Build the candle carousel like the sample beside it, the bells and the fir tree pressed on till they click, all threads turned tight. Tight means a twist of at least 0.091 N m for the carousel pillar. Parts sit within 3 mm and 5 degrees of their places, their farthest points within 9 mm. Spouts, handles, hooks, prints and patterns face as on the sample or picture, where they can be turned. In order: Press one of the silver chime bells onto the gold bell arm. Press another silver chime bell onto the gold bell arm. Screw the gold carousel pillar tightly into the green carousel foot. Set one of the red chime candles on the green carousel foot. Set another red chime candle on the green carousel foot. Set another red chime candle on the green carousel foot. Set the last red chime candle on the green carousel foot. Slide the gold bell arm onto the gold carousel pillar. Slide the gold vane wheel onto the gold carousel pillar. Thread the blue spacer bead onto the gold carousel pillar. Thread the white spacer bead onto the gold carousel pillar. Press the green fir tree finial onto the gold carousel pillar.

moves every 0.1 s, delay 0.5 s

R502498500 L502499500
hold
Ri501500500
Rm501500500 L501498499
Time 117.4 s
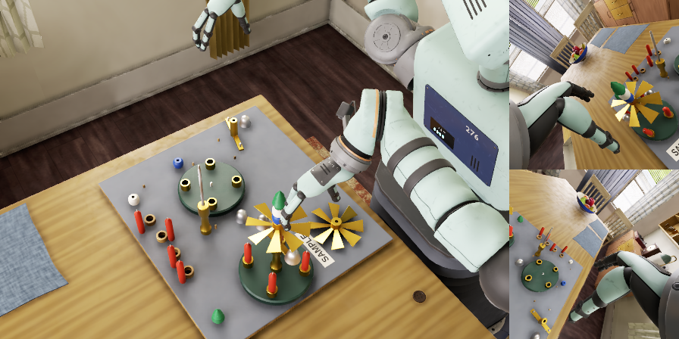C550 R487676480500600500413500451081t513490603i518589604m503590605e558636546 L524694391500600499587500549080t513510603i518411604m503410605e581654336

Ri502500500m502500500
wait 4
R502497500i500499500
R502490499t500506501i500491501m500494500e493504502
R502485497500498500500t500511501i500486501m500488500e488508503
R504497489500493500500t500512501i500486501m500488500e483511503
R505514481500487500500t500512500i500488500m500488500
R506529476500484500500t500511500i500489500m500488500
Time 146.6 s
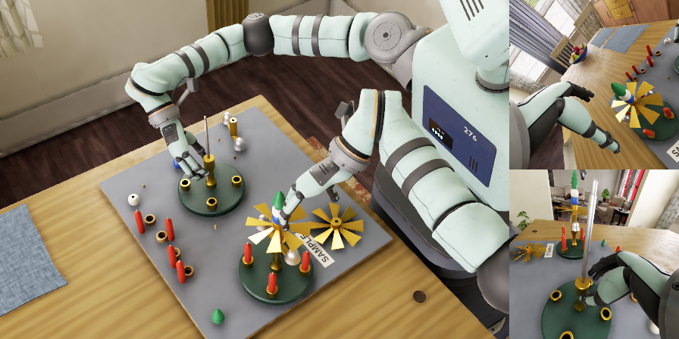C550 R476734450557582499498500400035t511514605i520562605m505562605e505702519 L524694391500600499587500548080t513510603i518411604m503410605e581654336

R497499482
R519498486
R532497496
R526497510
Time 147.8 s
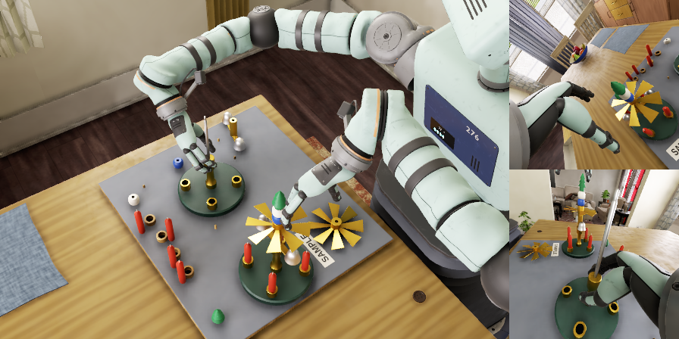C550 R476734454557582499498500400036t513517604i520565606m506566606e508701524 L525694390500600499587500549080t513510603i518411604m503410605e581654336

R509498519
R484498514
R467499503
R476500490
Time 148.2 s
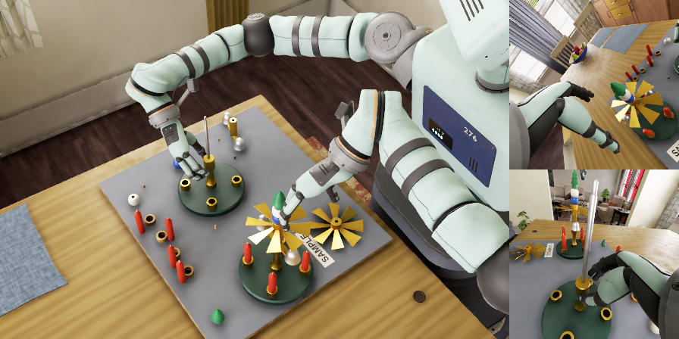C550 R476734449557582499498500400035t511514605i520562605m505562605e505702519 L524694391500600499587500548080t513510603i518411604m503410605e581654336

R496499481
R519497486
R533497497
R526497510
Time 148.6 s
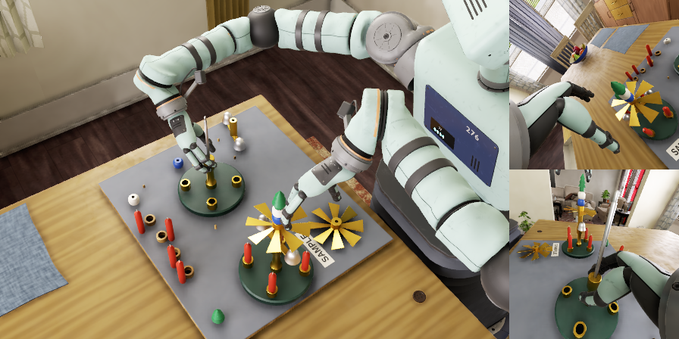C550 R476734454557582499498500400036t513517604i520565606m506566606e508701524 L525694390500600499587500549080t513510603i518411604m503410605e581654336

R509498518
R484499514
R469500504
R486500495
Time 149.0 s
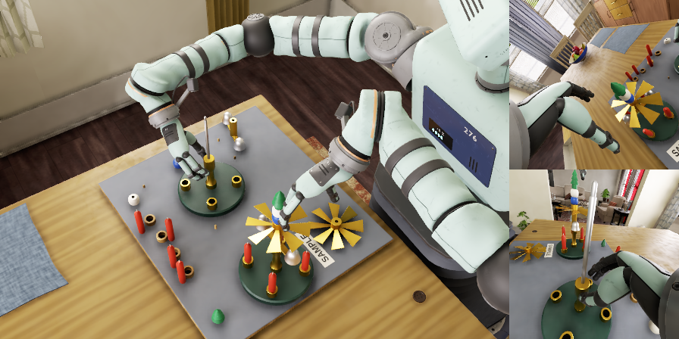C550 R476734449557582499498500400035t511514605i520562605m505562605e505702518 L524694391500600499587500548080t513510603i518411604m503410605e581654336

R510498491
R514497494
R507497499
hold
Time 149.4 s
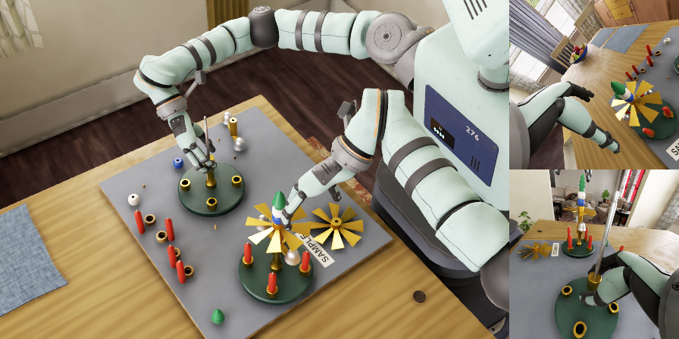C550 R476734454557582499498500400036t513517604i520565606m506566606e508702524 L524694390500600499587500549080t513510603i518411604m503410605e581654336

hold
R501499499
hold
hold
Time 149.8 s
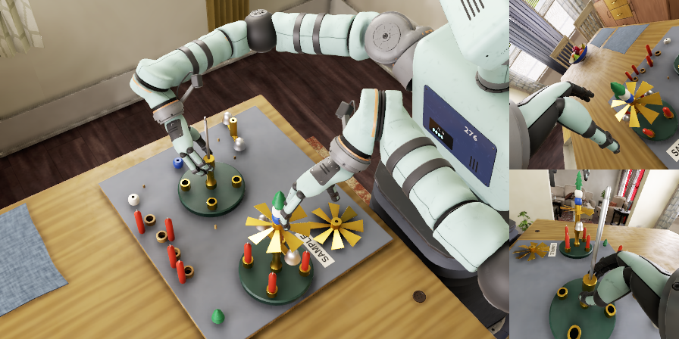C550 R477734452557582499498500400032t513517604i520562605m505562605e507702522 L524694391500600499587500548080t513510603i518411604m503410605e581654336

R502498499
hold
hold
hold
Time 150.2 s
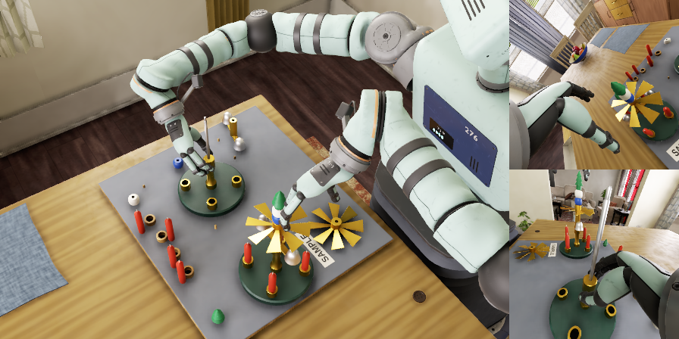C550 R477734452557582499498500400032t513517604i520562605m505562605e507702522 L524694390500600499587500549080t513510603i518411604m503410605e581654336

R492499495
R486499490
R505499492
R527499499
R526498511
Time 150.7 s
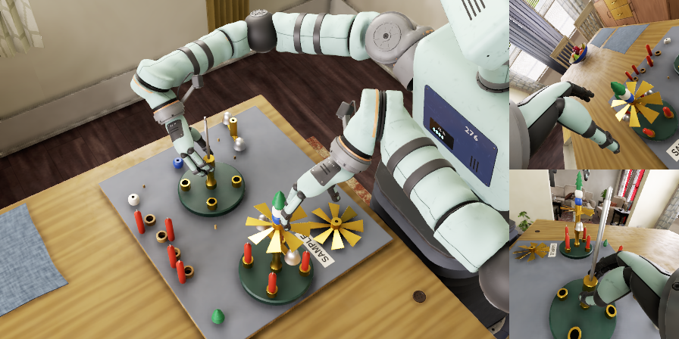C550 R477734452557582499498500400032t513517604i520561605m505562605e507702522 L524694391500600499587500549080t513510603i518411604m503410605e581654336

R510497519
R485498514
R467499503
R476500490
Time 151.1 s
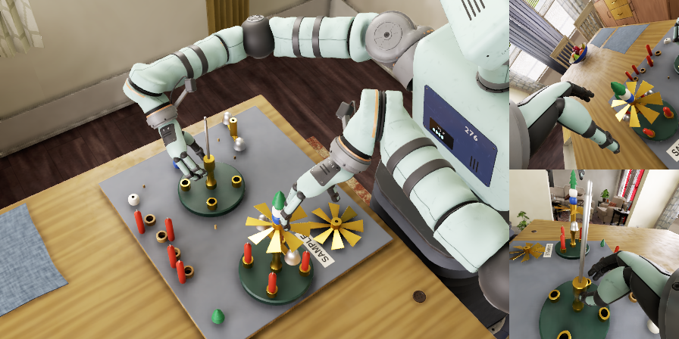C550 R475734449557582499498500400034t511515604i520561605m505562605e505703518 L524694390500600499587500548080t513510603i518411604m503410605e581654336

R496499481
R519498486
R533497497
R526497511
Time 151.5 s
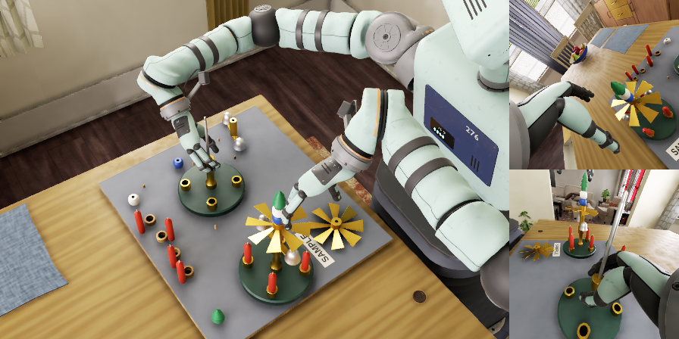C550 R478734455557582499498499400035t513517604i520562606m506566606e508702524 L525694391500600499587500549080t513510603i518411604m503410605e581654336

R509498518
R484499513
R467499503
R476499491
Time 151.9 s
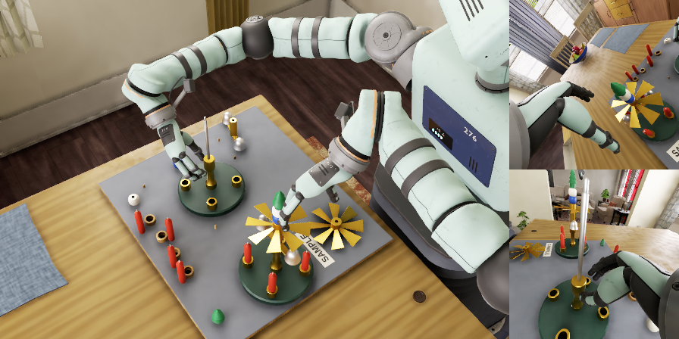C550 R475735449557582499498500400033t512516604i520562605m505562605e505703518 L524694390500600499587500548080t513510603i518411604m503410605e581654336

R497498483
R519498488
R531497497
R516497506
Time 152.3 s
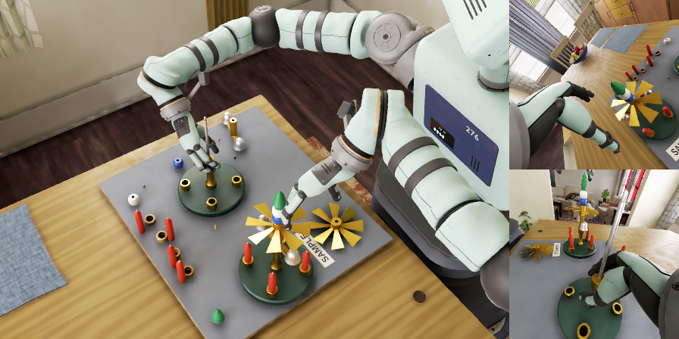C550 R478734454557582499498500400035t513517604i520562606m506566606e508702524 L525694391500600499587500549080t513510603i518411604m503410605e581654336

R494498509
R482499501
R484499491
R507498491
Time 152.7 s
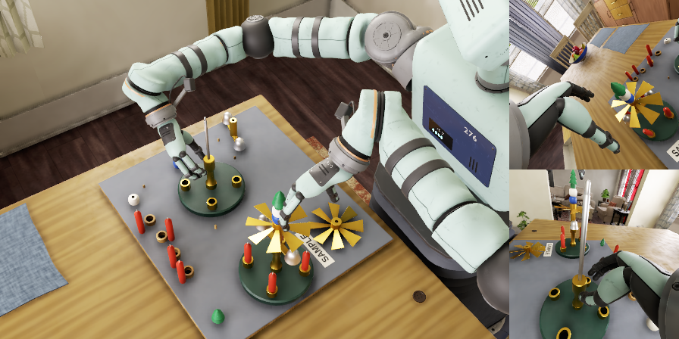C550 R475735450557582499498500400032t513517604i520562605m505562605e506703519 L524694390500600499587500548080t513510603i518411604m503410605e581654336

R527498498e507499516
R516498507
R495498510
R483499501t500501500
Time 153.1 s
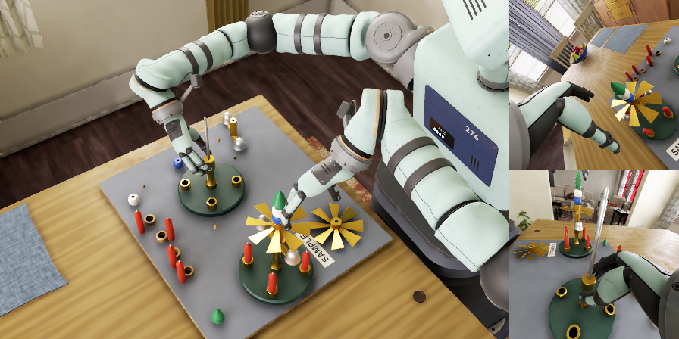C550 R475734452557582499498500400032t513517604i520561605m505562605e506702520 L524694391500600499587500549080t513510603i518411604m503410605e581654336

R484499491
R506499491
R526498498
R516497507
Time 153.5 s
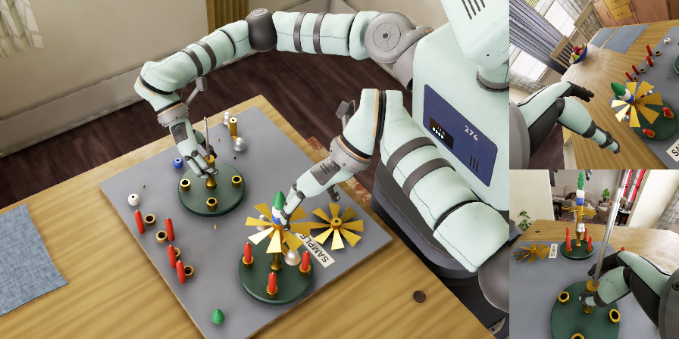C550 R479734451557582499498500400033t513516604i520561605m505562605e507702523 L524694391500600499587500548080t513510603i518411604m503410605e581653336

R495497510
R483498501
R484499491
R506499491
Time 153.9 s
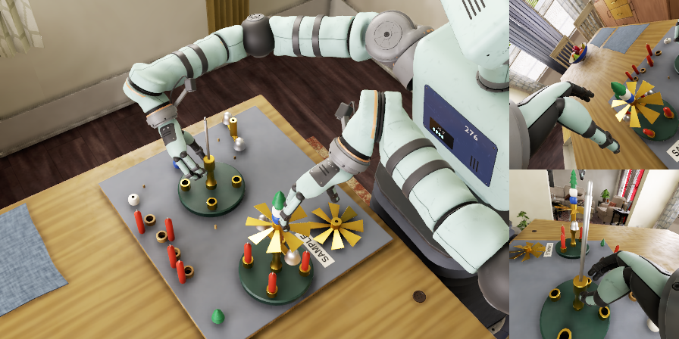C550 R475735449557582499498500400033t512516605i520561605m505562605e506702519 L524695390500600500587500549080t513510603i518411604m503410605e581654336

R526498497
R517497505
R498498508t502503500
R493499505t501501500
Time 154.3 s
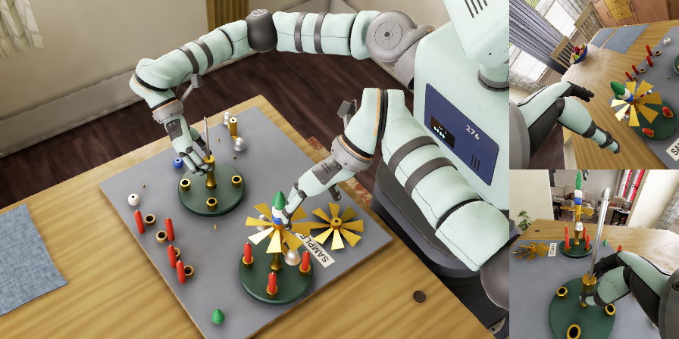C550 R475734452557582499498500400032t512517605i520561605m505562605e506702520 L524694391500600499587500549080t513510603i518411604m503410605e581654336

R497499501
hold
hold
hold
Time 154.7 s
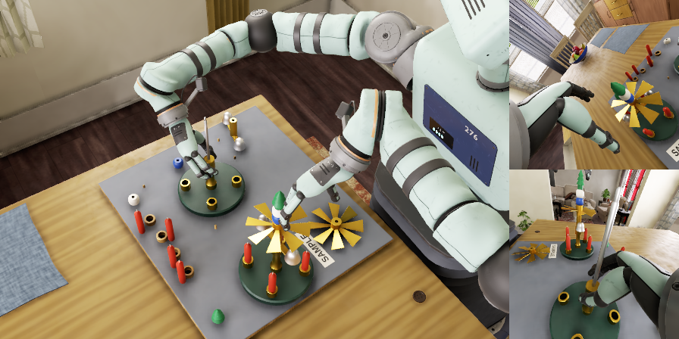C550 R479734451557582499498500400033t512516605i520561605m505562605e507702522 L524694391500600499587500548080t513510603i518411604m503410605e581654336

hold
R502497499t500505500i500495500m500495500
R502496499
Rt500505500i500495500m500495500
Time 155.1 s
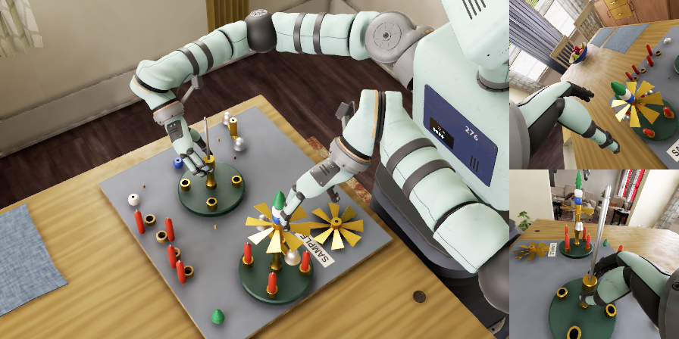C550 R477734452557582499498500400032t513517605i520561605m505562605e507702521 L524694390500600500587500549080t513510603i518411604m503410605e581654336

R502498500t500505500i500494500m500495500
R502499500t500504500i500495500m500495500
R501500500t500499500m500500499
R501501500t501512496i499494498m500494497
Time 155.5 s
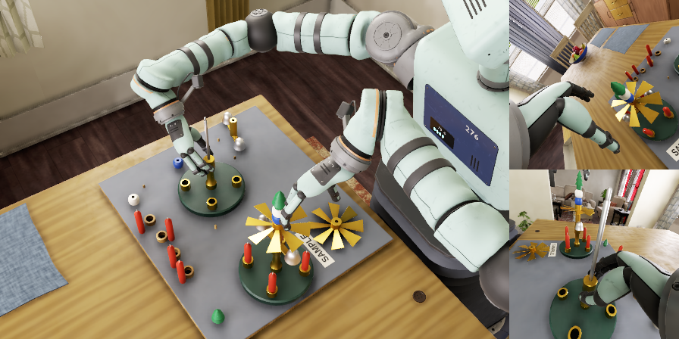C550 R477734452557582499498500400030t513518605i520560605m505561605e507702522 L524694391500600499587500549080t513510603i518411604m503410605e581654336

R502502500500501500500t502524491i498489496m499488495
R502501501500508500500t503532485i498484493m499484493
R501501502500515500500i498485494
R501501502500518500500t503531486i498485494m499484493
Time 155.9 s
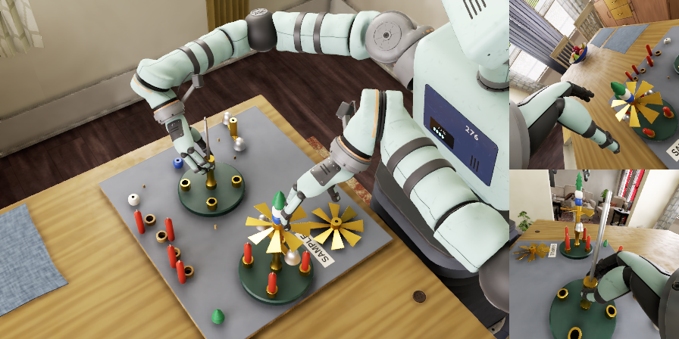C550 R477734452557582499498500400020t513523605i520555606m506556606e507702522 L524694390500600499587500549080t513510603i518411604m503410605e581654336

R501500502500519500500
R501501502500520500500
R501501502500520500500
R501500502500519500500
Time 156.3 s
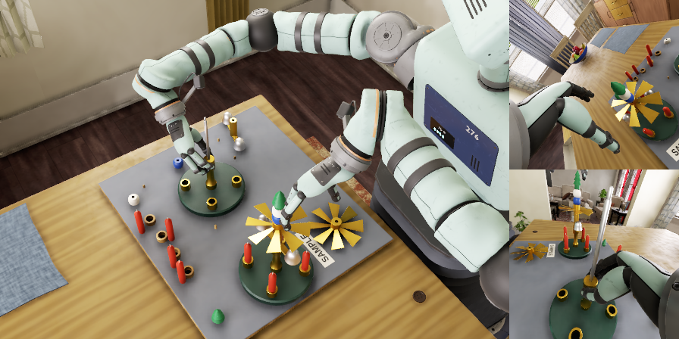C550 R477734452557582496493500400016t514525604i520553605m505554605e508702523 L524694391500600499587500548080t513510603i518411604m503410605e581654336

R501501502501519500500
R501501502500520499500e510485516
R502500502500518500500
R501500502500511500500
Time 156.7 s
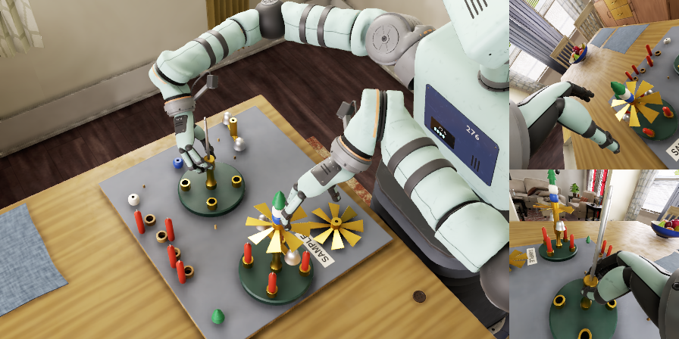C550 R477735452554582480465499406016t514525604i521552605m505554605e513701533 L524694391500600500587500549080t513510603i518411604m503410605e581654336

hold
hold
R501499500500501500500t502523491i497488496m500488495
R502498500t501508498i499496499m500496499
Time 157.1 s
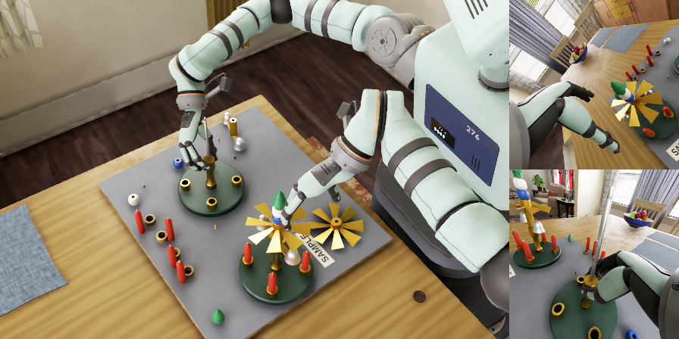C550 R477735452546582465440500420016t514525604i521552605m505554605e519696541 L524694390500600500587500549080t513510603i518411604m503410605e581654336

Rt500499500i500501500m500501500
Ri500501500
Rt500498500i500501500m500501500
R501497500500499500500t500498500i500502500m500501500
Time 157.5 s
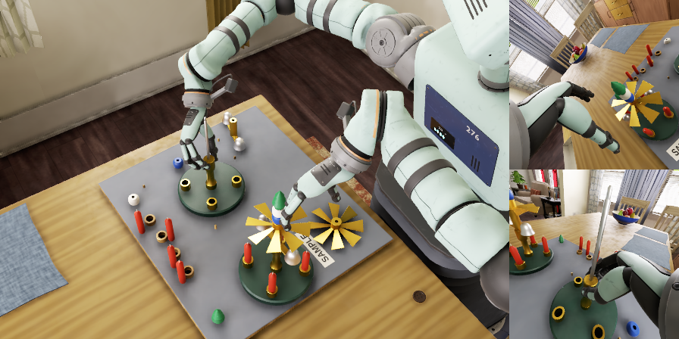C550 R477734452542582461433500426016t513525604i521553605m505555605e520693543 L524694390500600499587500549080t513510603i518411604m503410605e581654336

R500497500500492500500t500494500i500506500m500505500
R499497499500485500500i499506499m500506499
R499498498500482500500i499504500m500503500
R500498498500481500500t500499500i499501500m501500500
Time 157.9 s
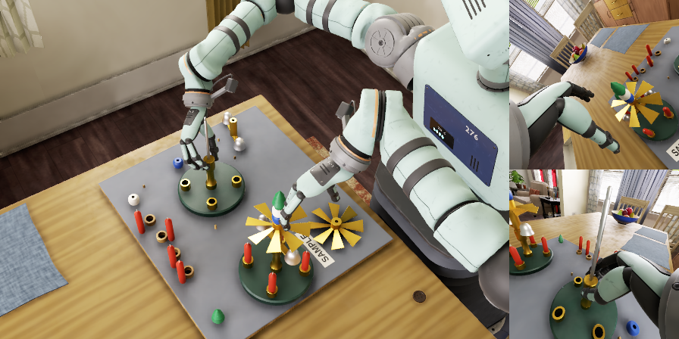C550 R477734452542582461432500426020t512524604i522555606m505557605e520692544 L524694391500600499587500549080t513510603i518411604m503410605e581654336

R500498498500481500500i499500500
R501498498501481501500
R501498498501481501500m500499500
R501499498500481500500
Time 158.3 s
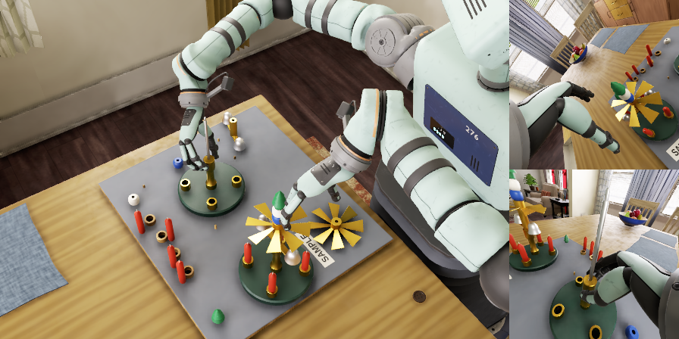C550 R477734452547582466441500419029t512519604i521560605m505561605e518695541 L524694391500600499587500549080t513510603i518411604m503410605e581654336

R502498498500481500500
R502498499500483500500
R501498499501490500500
R501498499501496501500
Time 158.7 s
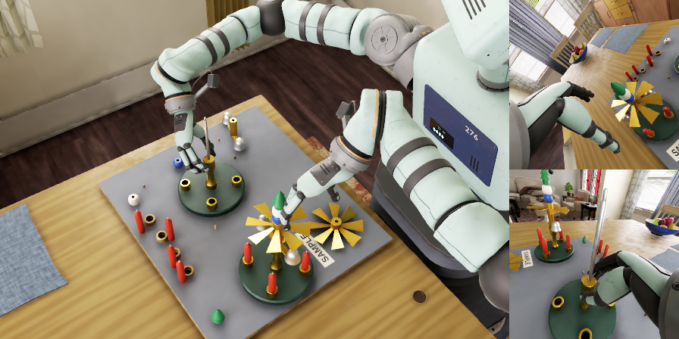C550 R477734452554582481468500405030t512518604i520561605m506561605e513700532 L524694391500600499587500549080t513510603i518411604m503410605e581654336

R502498500
hold
Rt500502500i500498500m500498500
Rt500504500i500496500m500495500
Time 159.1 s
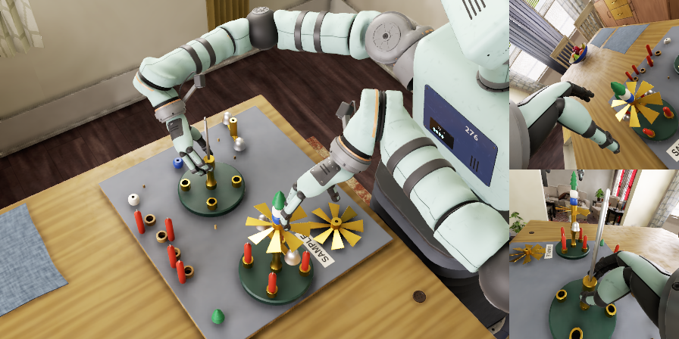C550 R477734452558582497495499400030t512518604i520561605m506561605e507702523 L524694390500600499587500549080t513510603i518411604m503410605e581654336

Ri500496500
Rt500504500i500496500m500495500
Rt500503500i500496500m500495500
Rt500503500i500496500m500501500
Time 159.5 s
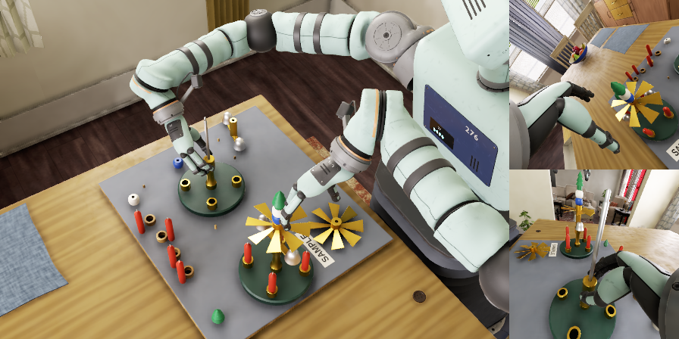C550 R477734452557582500499500400030t512518604i520561605m506560605e507701521 L524694391500600499587500549080t513510603i518411604m503410605e581654336

Rt500499500i499500500m500499499
Rt501512497i499495498m499493497
Rt503523492i498489496m499487495
hold
Ri499489496m500488495
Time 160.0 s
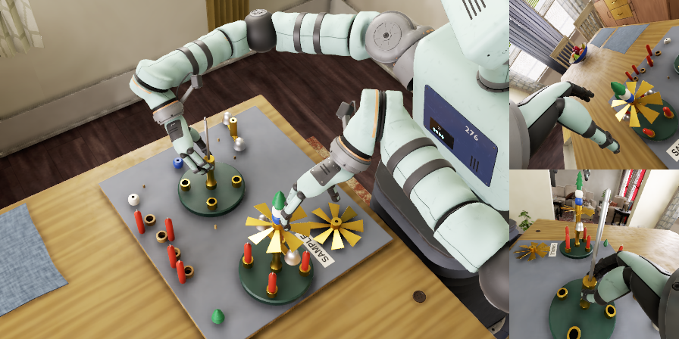C550 R477734452557582500499500400020t512522604i520555605m506556606e507701521 L524694390500600499587500549080t513510603i518411604m503410605e581654336

Rt502522492i499488496
R501499500t503524491m499487495
R502500500t503524490i498488496
R502500500t503525490i498487496
R501501500t503528488i497486495m500485494
R501503500500502500500t504529487i497484495m500484493
R502503501500508500500
R502503502500515500500
R502503502500519500500i498485494
R501503502501520500500
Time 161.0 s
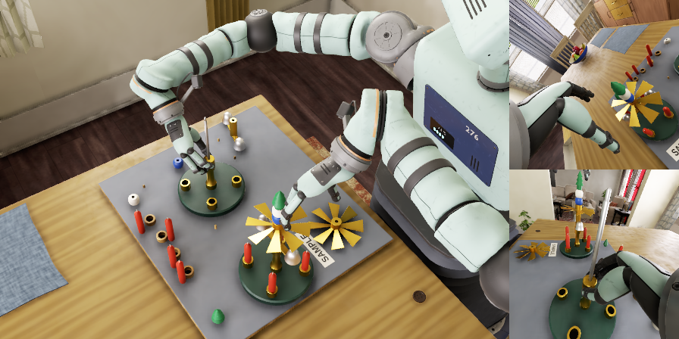C550 R477734452557582499499500400017t513525604i520554605m504554605e507702521 L524694391500600499587500549080t513510603i518411604m503410605e581654336

R501503501501520499500
R501503501500520499500
R502503501500519500500
R502503501500520500500
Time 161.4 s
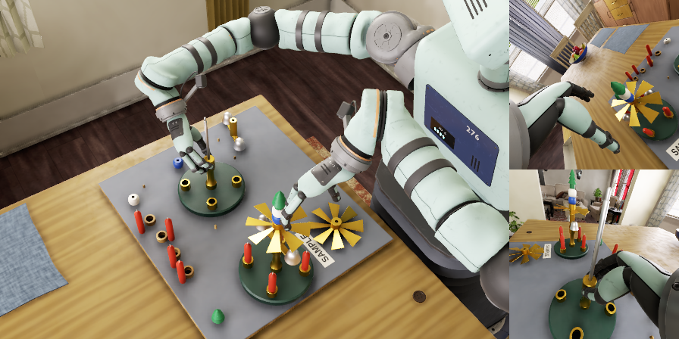C550 R477734452556582492487499401016t512525604i520554605m505554605e509702525 L524694391500600499587500548080t513510603i518411604m503410605e581654336

R502503501500520500500t508527488i496484494m499483492
R502502501500518500500
R502502500500512500500
Rt511526488i495483493
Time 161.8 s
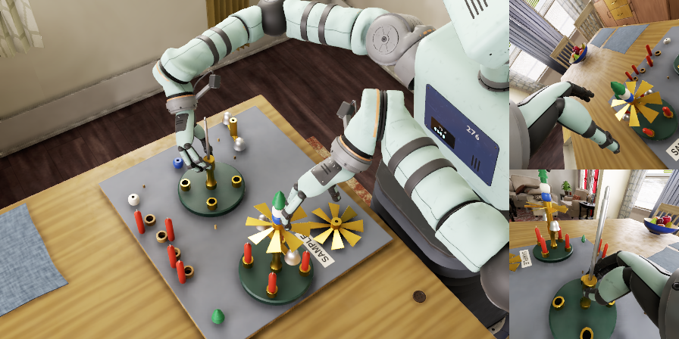C550 R477734452552582476459500409016t510526603i522554605m505555605e514700535 L524694391500600499587500548080t513510603i518411604m503410605e581654336

hold
hold
R502500499t506514496i499490497m500491497
R503498500t499501500i502500500m500501500
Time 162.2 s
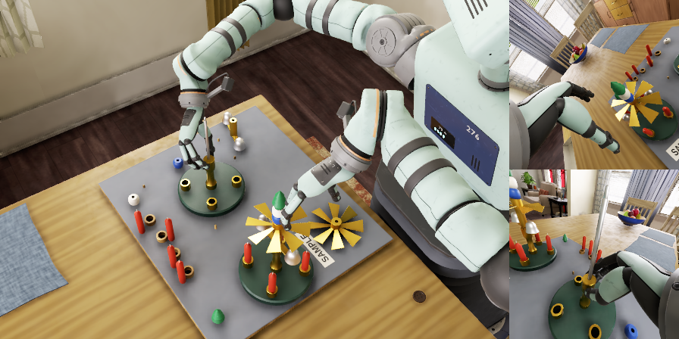C550 R477734453544582463435500424014t508527603i522554605m504554605e520695543 L524694391500600499587500549080t513510603i518411604m503410605e581654336

Rt499500500i501501500m500502500
Rt499499500i501501500m500503500
R503497499t500498500i500501500m500503500
R502496499t500497500i500502500m500503500
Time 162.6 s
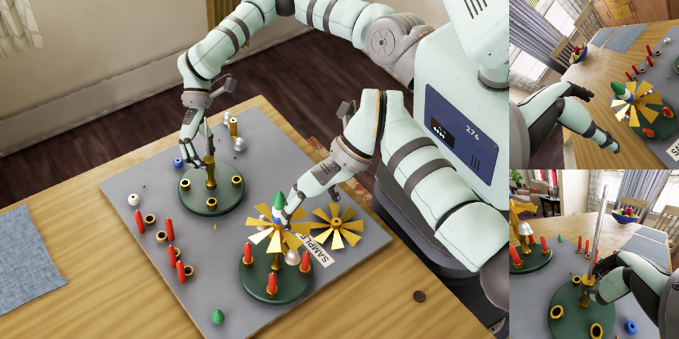C550 R476734453542582461432500426015t509527603i520555605m504554605e520694543 L524694391500600499587500549080t513510603i518411604m503410605e581654336

R501490500t503494501i499504500m500504500
R499483500501499501500t504494501i499503500m501503500
R491476499504497505500t504496501
R482474497507495508500t503498501m501500500
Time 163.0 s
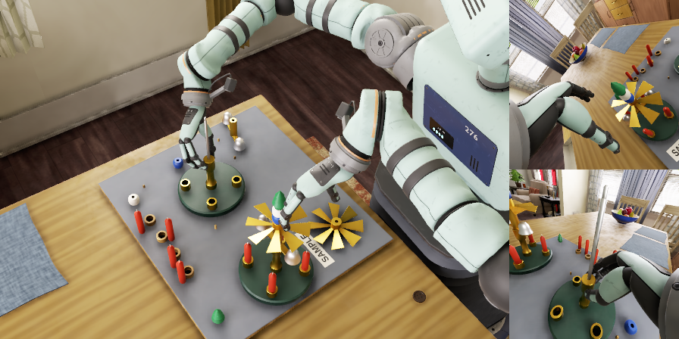C550 R477734453542582461432500426018t507526603i522557606m504556606e520693544 L524694390500600499587500549080t513510603i518411604m503410605e581654336

R475482493508493510500
R471490488508492511500
R470495481508491511500t501500500
R471497475507490511500i499499500
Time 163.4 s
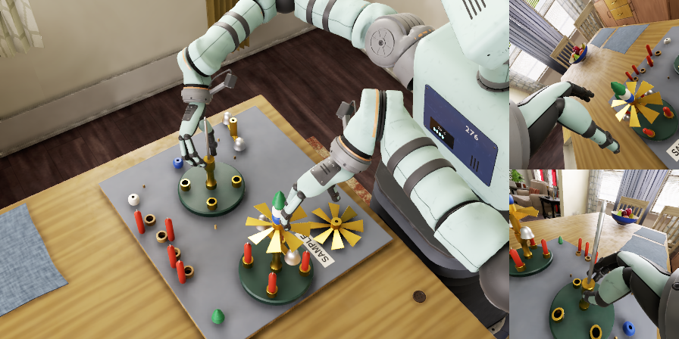C550 R477731453542582462433500426027t509520604i521560606m504560606e520691544 L524694391500600499587500549080t513510603i518411604m503410605e581654336

R473498470507490512500
R475500467506490513500
R477503466506491513500
R479508466506492513500
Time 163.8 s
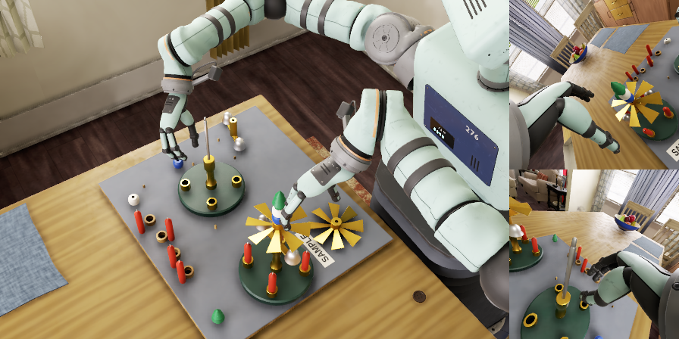C550 R465723450533591476440500420030t512518605i521561606m505560606e513691535 L524694391500600499587500549080t513510603i518411604m503410605e581654336

R484518469505493513500
R489526475504495511500
R494524486502497508500
R498519495
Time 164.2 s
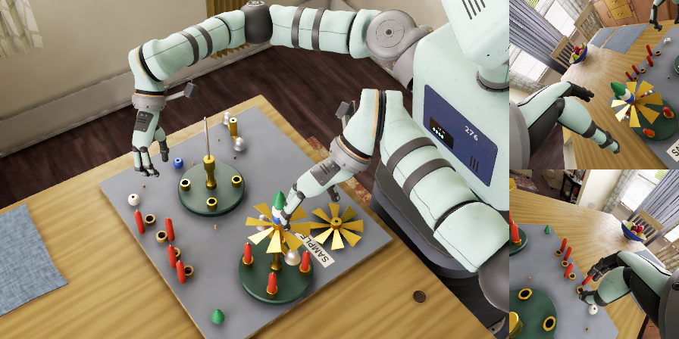C550 R452724439520597490454500411029t513518605i520560606m505560606e503694516 L524694390500600499587500549080t513510603i518411604m503410605e581654336

R501510499
hold
hold
hold
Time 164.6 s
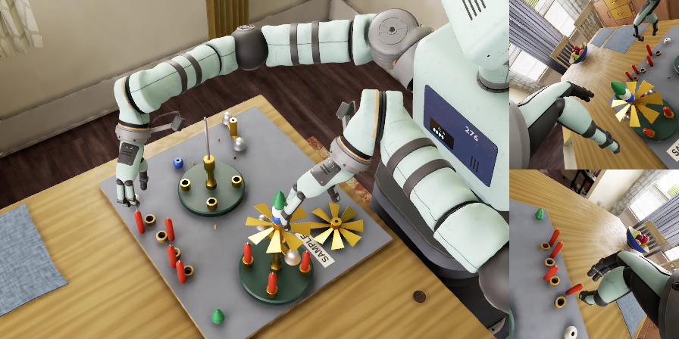C550 R443731426504600499463501407029t513518605i520560606m505560606e499698499 L524694390500600499587500549080t513510603i518411604m503410605e581654336

R501505499t500505500i500493500m500494500
R501512498
R501515499t500505500i500493500m500494500
R501515499t500504500i500493499m500494499
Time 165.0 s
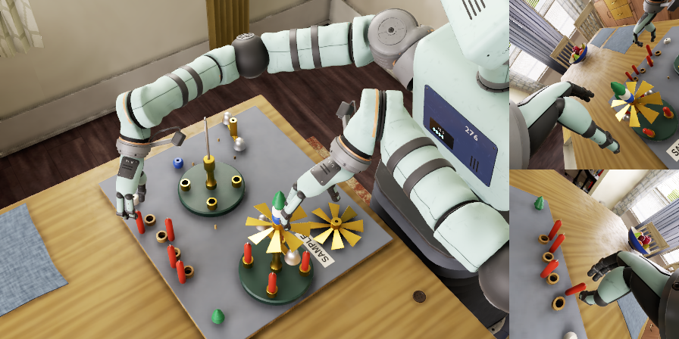C550 R442737424500600500464500407029t513518605i520560606m505560606e500701498 L524694391500600499587500549080t513510603i518411604m503410605e581654336

R502511500t500504500i500493500m500494500
R502505500t500504500i500494500m500495500
R502501500t500505500i500494500m500495500
Rt500501500i500494499
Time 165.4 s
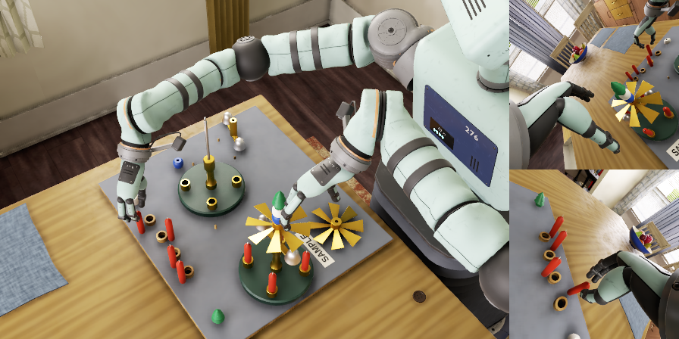C550 R442741424500600500464500407020t513522605i520554606m505555606e500702498 L524694390500600499587500549080t513510603i518411604m503410605e581654336

Rt500505498i499496498m500498498
Rt501511496i499496497m500496497
Rt502516495i498495498m500495497
Rt502514496
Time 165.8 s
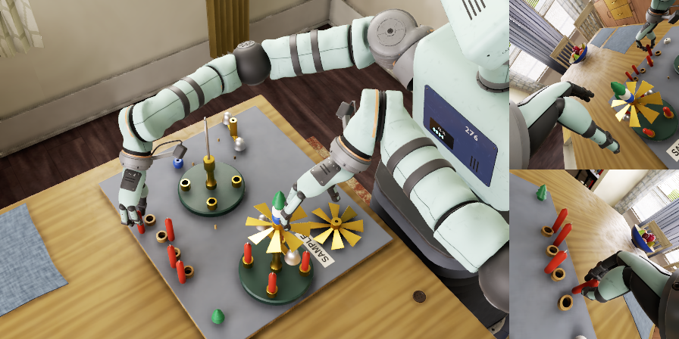C550 R442745424500600499464500407009t513526605i520547606m505549606e501705497 L524694391500600499587500549080t513510603i518411604m503410605e581654336

Ri498494498m499494498
Rt501512496m499493497
hold
R501497500
